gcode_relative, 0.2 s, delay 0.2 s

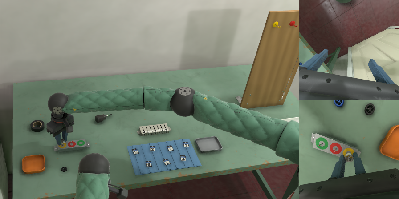R 1070 -106 850, 0 0 -100, 23 97 0, 23. L 677 251 1047, 0 0 -100, 0 100 0, 110. Camera 300 847 2084, 29 -72 -63, -89 -44 9

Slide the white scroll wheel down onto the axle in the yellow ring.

T1 G91 G1 X-0.3 Y-0.1 Z-1.2 A0.0 B0.0 C0.0 S0.4
T2 G91 G1 X0.0 Y-0.1 Z0.0
